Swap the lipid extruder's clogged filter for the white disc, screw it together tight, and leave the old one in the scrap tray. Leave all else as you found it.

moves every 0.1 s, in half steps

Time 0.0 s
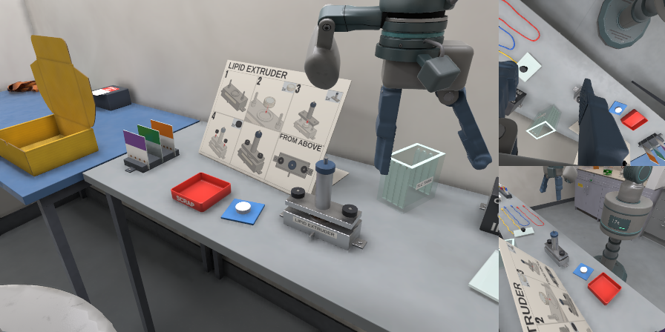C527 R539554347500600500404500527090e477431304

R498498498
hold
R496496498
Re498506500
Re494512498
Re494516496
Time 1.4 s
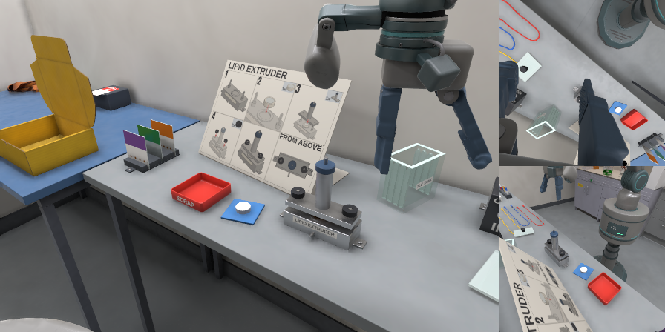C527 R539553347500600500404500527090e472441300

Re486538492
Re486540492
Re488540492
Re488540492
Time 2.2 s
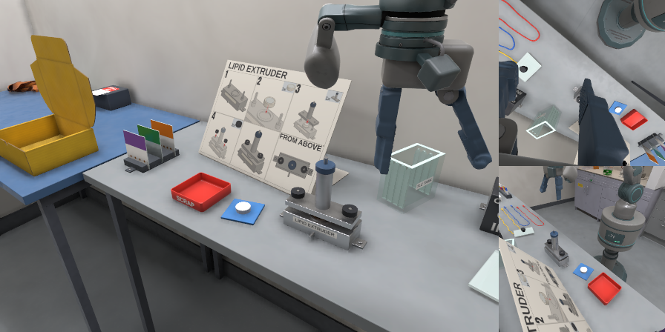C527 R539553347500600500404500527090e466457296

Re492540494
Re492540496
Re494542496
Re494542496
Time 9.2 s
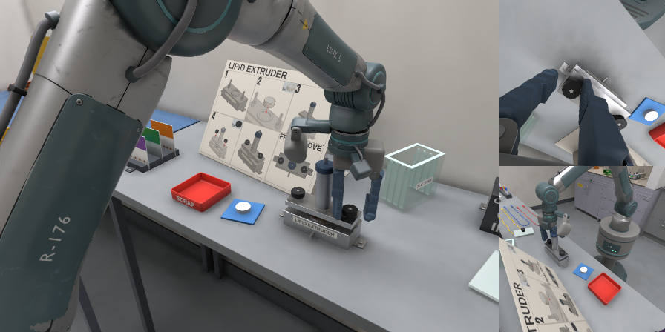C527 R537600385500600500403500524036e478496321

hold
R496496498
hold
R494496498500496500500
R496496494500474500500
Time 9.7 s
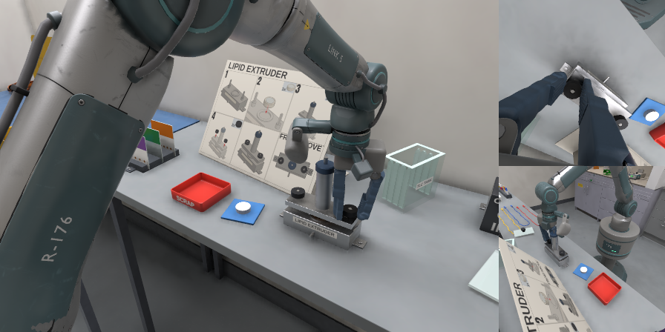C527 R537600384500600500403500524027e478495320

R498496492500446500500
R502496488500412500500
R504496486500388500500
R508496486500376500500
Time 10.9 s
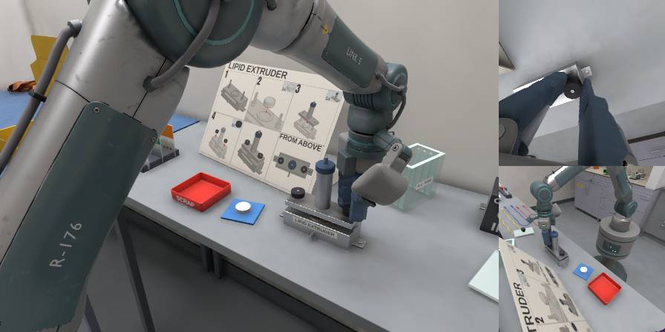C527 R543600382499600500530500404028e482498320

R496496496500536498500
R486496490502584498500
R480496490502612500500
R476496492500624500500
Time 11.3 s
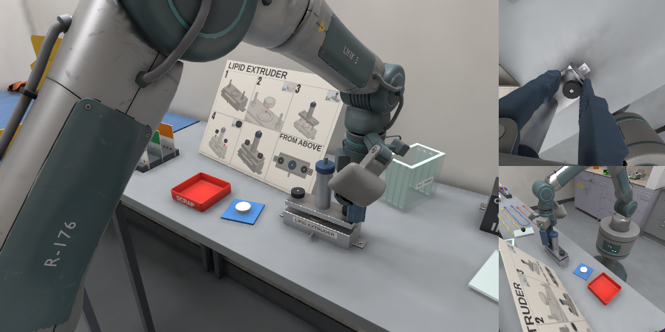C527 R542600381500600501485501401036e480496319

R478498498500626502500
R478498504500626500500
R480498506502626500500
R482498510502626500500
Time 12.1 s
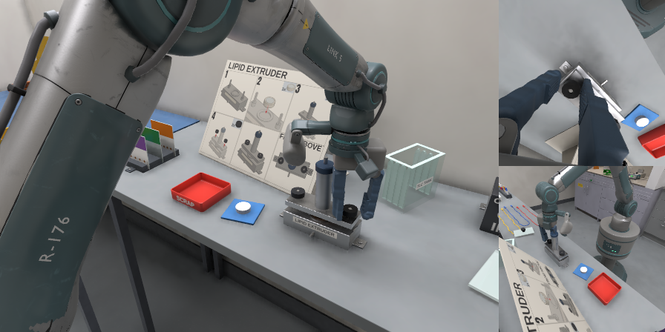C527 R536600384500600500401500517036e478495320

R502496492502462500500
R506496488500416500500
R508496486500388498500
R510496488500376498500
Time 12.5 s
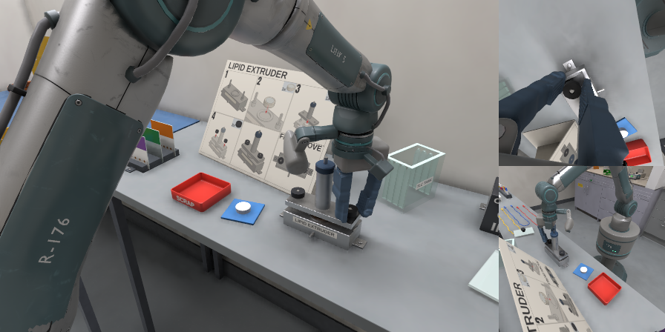C527 R538600382500600500404500471028e478495319

R514496490500374498500
R516496494500374498500
R516496498500374498500
R516496502500374496500
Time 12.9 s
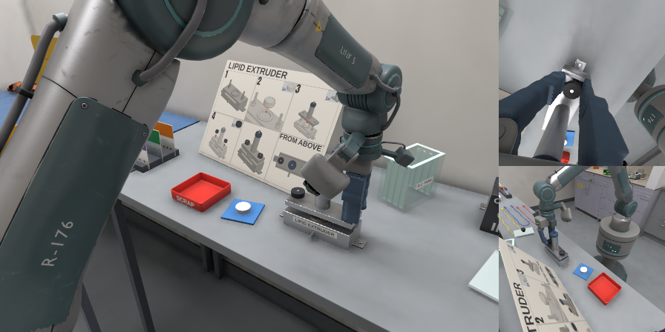C527 R541600381499600500460500408028e480496319

R516496506500378496500
R512496508500398498500
R508496508500424498500
R504496506502458498500
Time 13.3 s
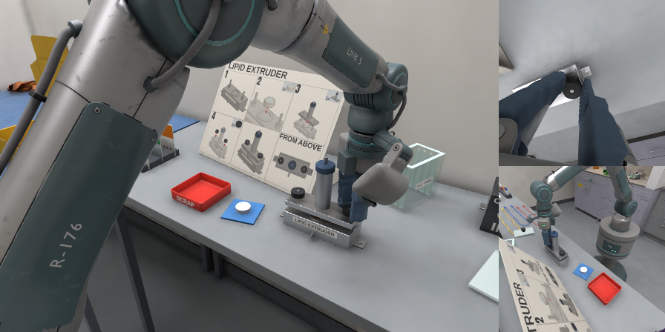C527 R543600382499600500530500405028e482498321

R500496504502484498500
hold
hold
R496496498502526498510
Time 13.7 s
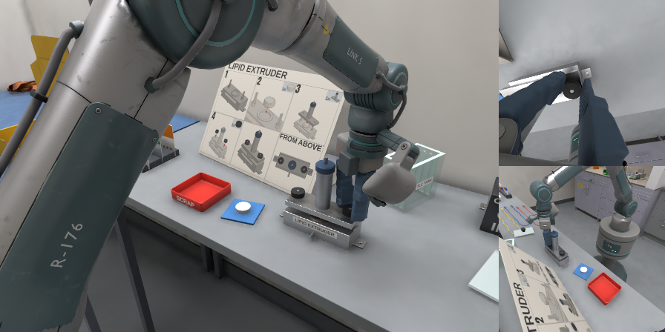C527 R544600382500600500538500407028e482498321

R492496494502556498507
R486496492502590500500
R480496490500612500500
R478496494500624500500
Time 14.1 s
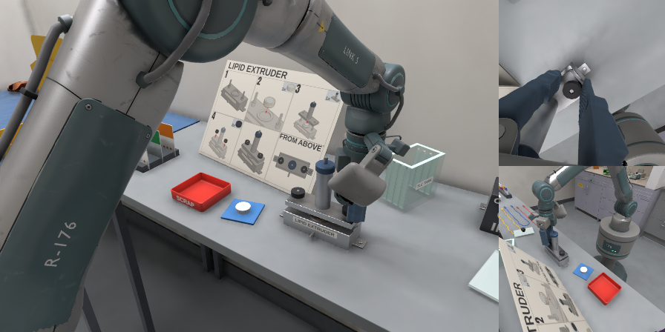C527 R542600381500600500485500401036e480496319

R476498496500626500500
R478498502502626502500
R480498506502626502500
R484496512502626500500
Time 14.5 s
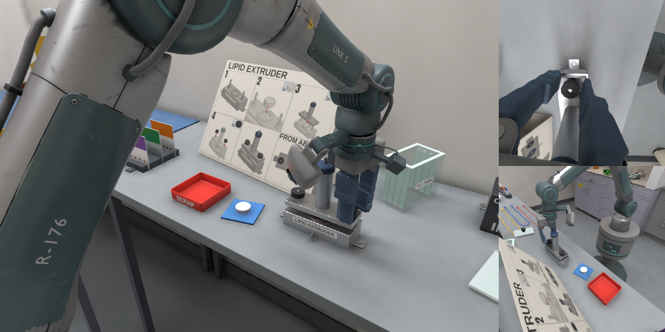C527 R538600381500600500415500448036e478495319

R488496514500622500500
R492496512500602500500
R496498508502574502486
R498498502502518500500
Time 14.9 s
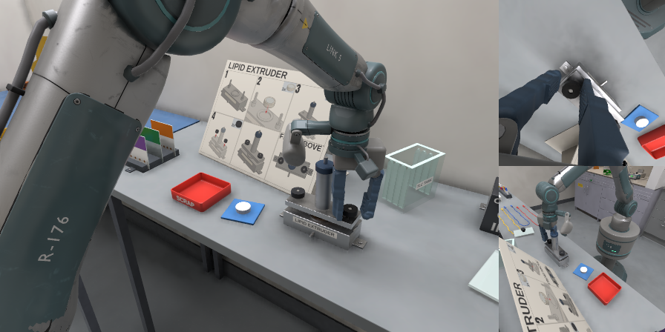C527 R536600384500600500401500516036e478495320

R502498494500464500500
R504496488500416500500
R506496486500388500500
R510496488500376498500
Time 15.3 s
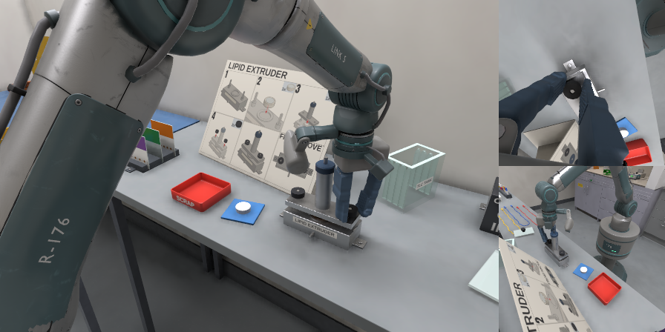C527 R538600383500600501404500472027e478495319

R512496490500374498492
R514496494500374498500
R516496496500374498500
R516496502500374498500
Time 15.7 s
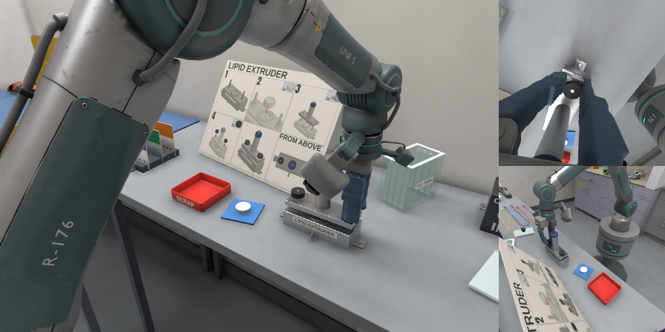C527 R541600381499600500460500408027e480496319

R514496504500378496500
R512496506500398496500
R508496506500426498510
R502496500500482498509
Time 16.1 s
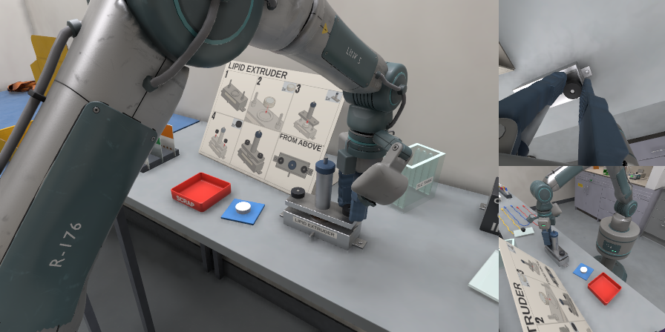C527 R543600382499600500530500405027e482498320

R496496494502536498500
R488496490502586498500
R480496490500612500500
R478498494500624500500
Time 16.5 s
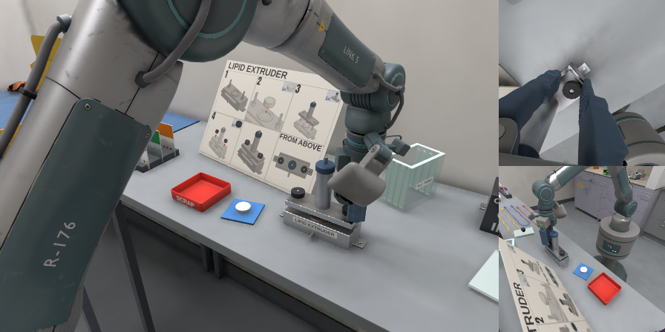C527 R542600381500600500484501401036e480496319

R476498496500626502500
R478496502502626500500
R480496508500626500500
R482498512500624502500
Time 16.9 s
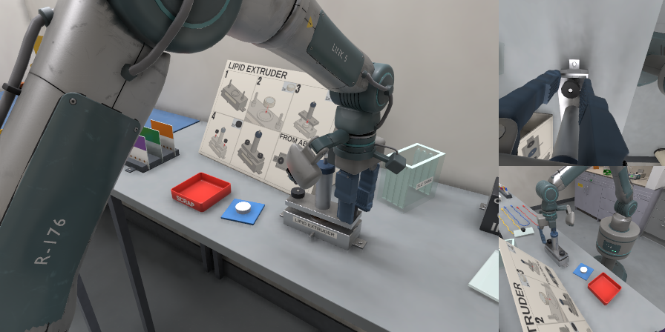C527 R538600382501600500414501448036e478495319

R488498514502622502500
R492498512502602500500
R496496508500574500486
R498498500500518500500
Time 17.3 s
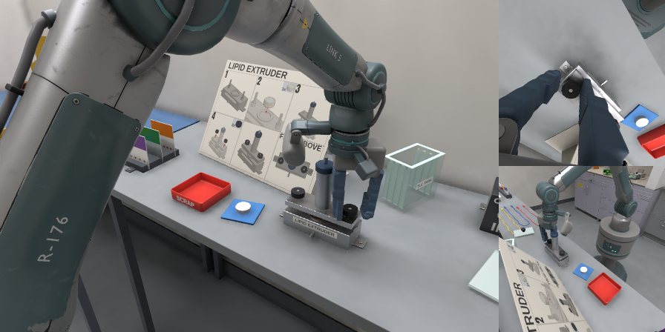C527 R536600384500600500401500516036e478495320

R502496494500464500500
R504496488500416500500
R508496486500388500500
R510496488500376498500
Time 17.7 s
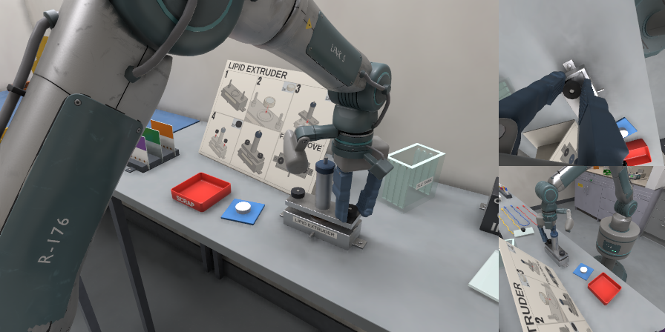C527 R538600382500600500404500472029e478495319

R514496490500374498490
R514496494500374498500
R516496498500374498500
R516496502500374498500
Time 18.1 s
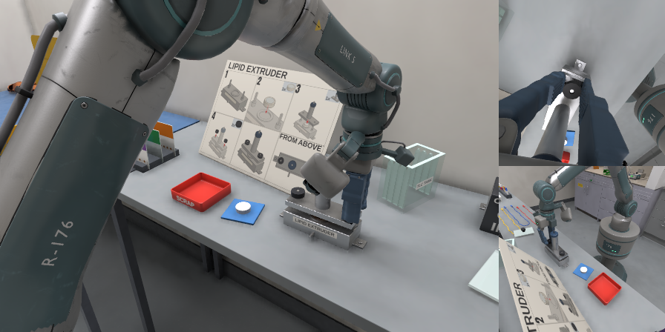C527 R541600381499600500460500408028e480496319

R514496506500378498500
R512496508502398498500
R506496508502428498510
R500496502502482498507
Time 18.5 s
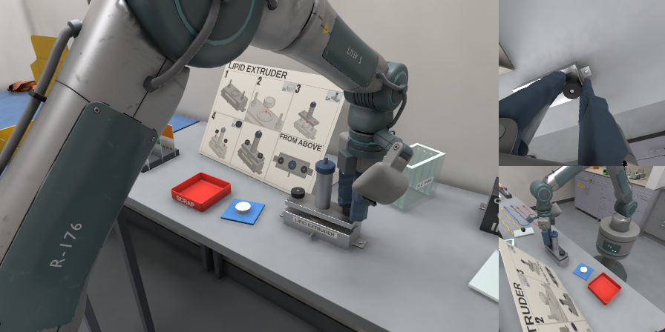C527 R543600382499600500529500404028e482498320

R494496496502536498500
R488496492502584498500
R480496490502612500500
R478498492500626500500
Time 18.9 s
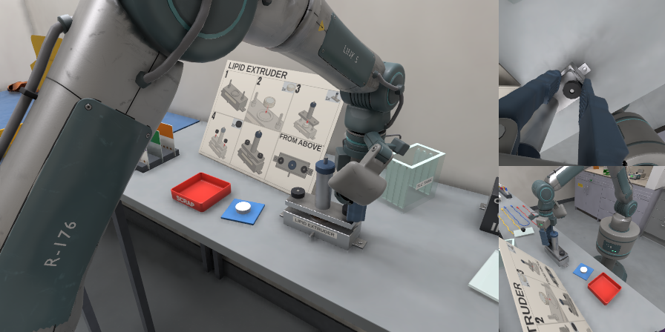C527 R542600381500600500485501401036e480496319

R478498496500626502500
R478498504500626500500
R478496508502626500500
R482498512502626500500
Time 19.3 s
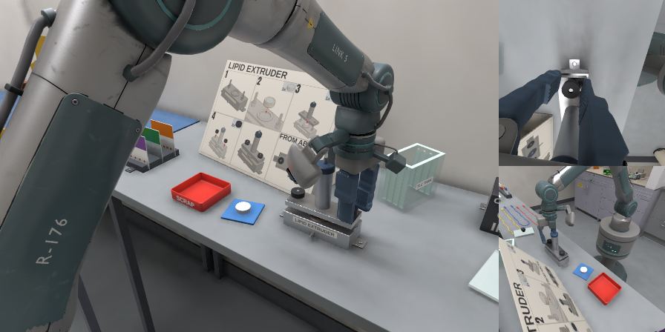C527 R538600382501600500415501448036e478495319

R488498512502622502500
R494498512500602502500
R496496508500574500486
R498496502500518500500
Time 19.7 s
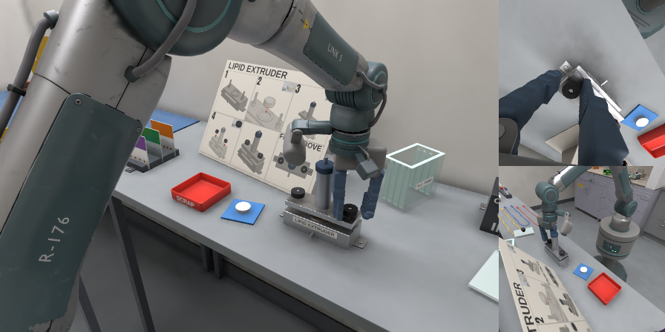C527 R537600384500600500401500516035e478495320

R500496494502464500500
R504496488500414500500
R506496486500388498500
R510496488500376498500
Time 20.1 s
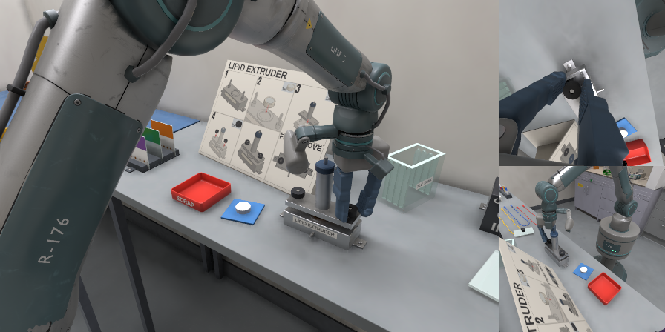C527 R538600382500600500404500471028e478495319

R512496490500374498490
R514496494498374498500
R516496498498374498500
R516496502500374498500
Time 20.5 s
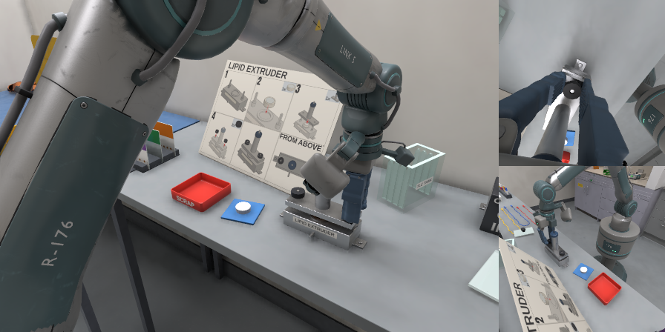C527 R541600381499600500460500408028e480496319

R514496506500378498500
R510496508500398498500
R508496506500422498500
R504496504500456498500
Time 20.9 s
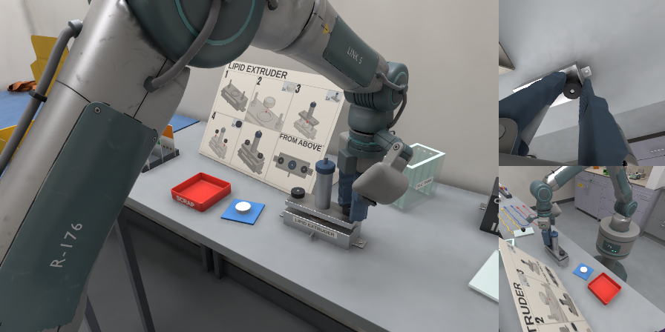C527 R543600382499600500530500405028e482498320

R500496502
hold
hold
R496496498502526498510
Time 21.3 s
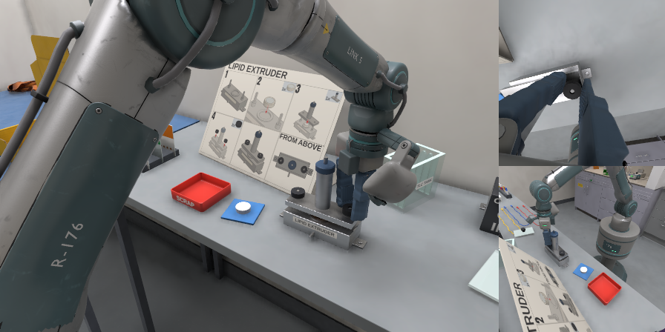C527 R544600383500600500538500407028e482498321

R492496494502556498508
R488496490502590500500
R482496490500612500500
R478496492500626500500
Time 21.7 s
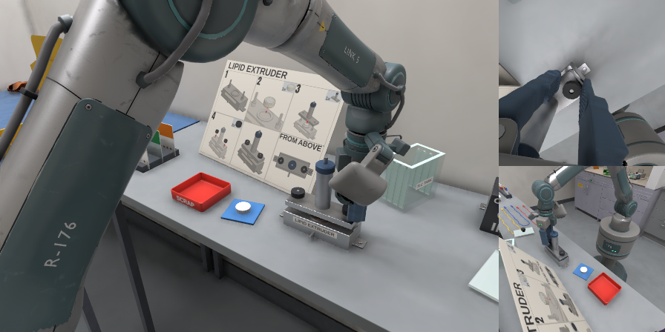C527 R542600381500600501496501400036e480496319

R476498496500626500500
R478498502502626502500
R478498508502626502500
R482498512500626502500
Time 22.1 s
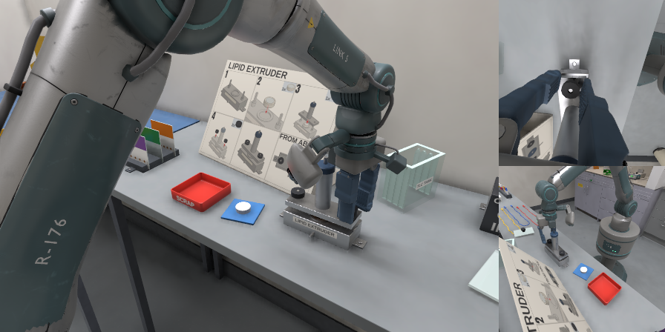C527 R538600382500600500415500448036e478495319

R488496514500622500500
R494496512500602500500
R496496508502574500486
R498498500502518500500
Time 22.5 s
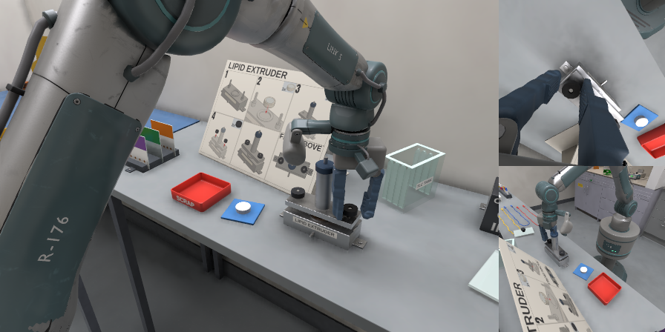C527 R537600384500600500401500516036e478495320

R502498494500464500500
R504496488500416500500
R508496486500388498500
R510496488500376498500
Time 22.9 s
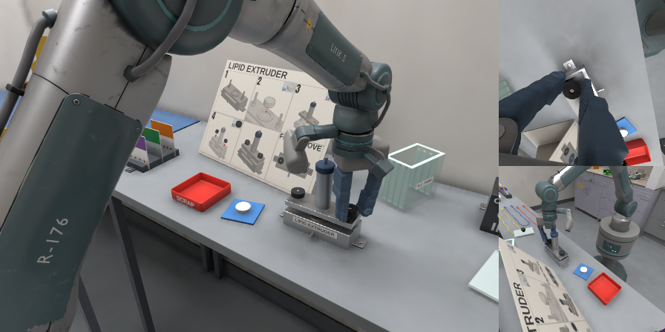C527 R538600382500600501404500471029e478495319

R514496490500374498490
R514496494500374498500
R516496498500374498500
R516496502500374496500
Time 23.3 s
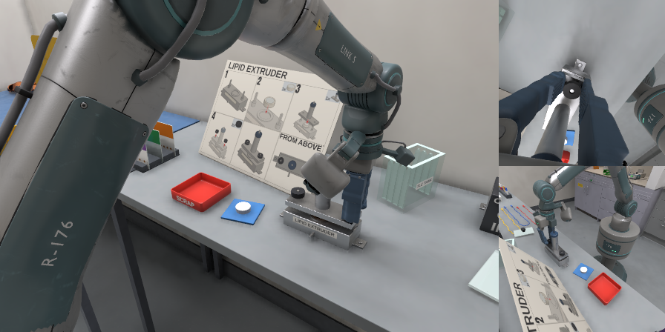C527 R541600381499600500460500408028e480496319

R514496506500378496500
R510496508500398496500
R506496508502428498510
R500496502502482498507
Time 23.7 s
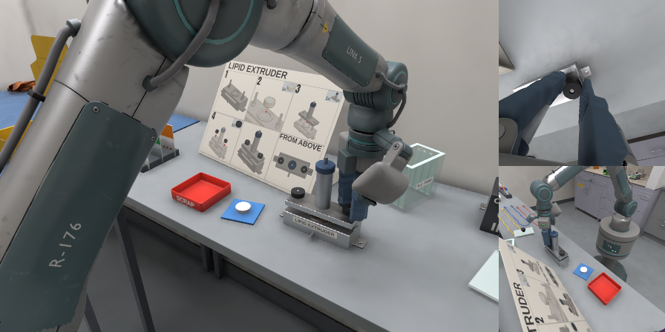C527 R543600382500600500530500404028e482497320

R494496496502536498500
R488496492502584498500
R480496490500612500500
R478498492500626500500
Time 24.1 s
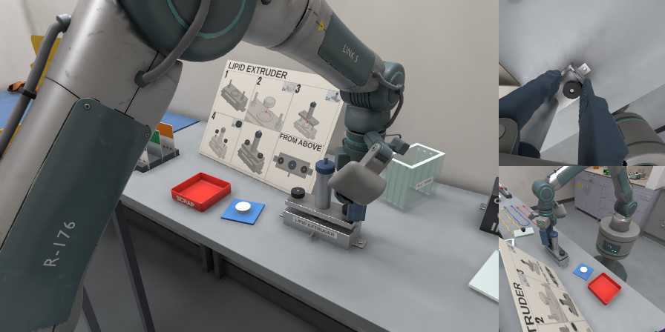C527 R542599381501600500485500401036e480496319

R478498496502626502500
R478498502502626500500
R478496508500626502500
R482498512500626502500
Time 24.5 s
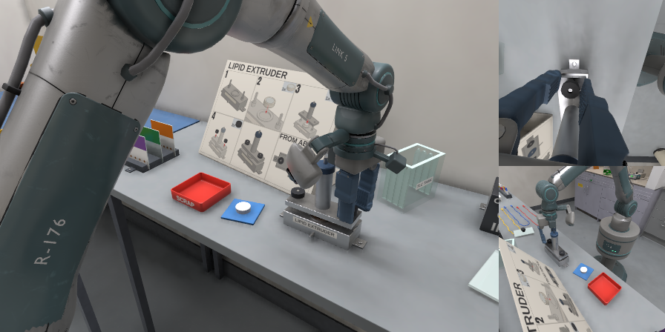C527 R538600381500600500415500448036e478495319

R488498514502622500500
R492498512502602500500
R496496508500574500486
R500496500500518500500
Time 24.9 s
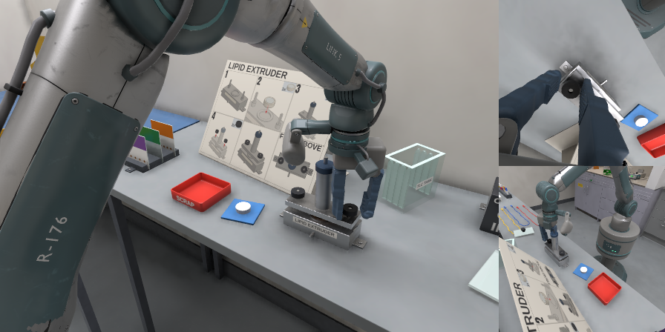C527 R536600384500600500401500516036e478495320

R502498494500464500500
R502496490502416500500
R506496488500388500500
R510496488500376498500
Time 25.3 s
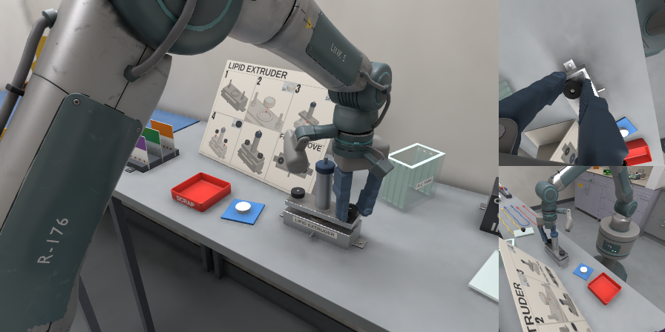C527 R538600383500600501404500472027e478495319

R512496490498372498492
R514496494500374498500
R516496496500374498500
R516496502500374496500
